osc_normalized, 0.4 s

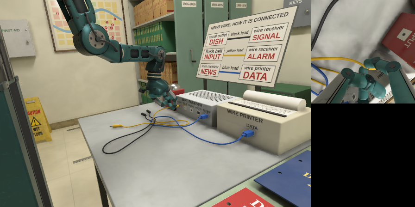R 465 71 41, 50 0 -87, 87 -1 50, 16, tips 0 29 104, 9 5 149, -9 5 149. Base. Camera 40 -635 298, 43 86 -27, 88 -47 -8

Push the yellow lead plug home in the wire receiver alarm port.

[0.064, 0.004, -0.006, 0.000, 0.000, 0.000, 0.98, 0.000, 0.000, 0.000, 0.000, 0.000, 0.000, 0.000, 0.000, 0.000, 0.000, 0.000, 0.000]
